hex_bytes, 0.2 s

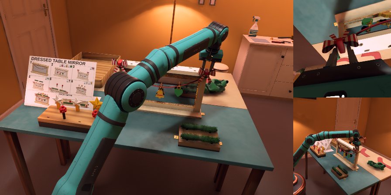R 348 437 1091, 4 95 30, -99 0 16, 30. Base. Camera 739, 3 50 87, 100 -5 0

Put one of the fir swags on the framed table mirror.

7AD8026F380280781CBAC800800800
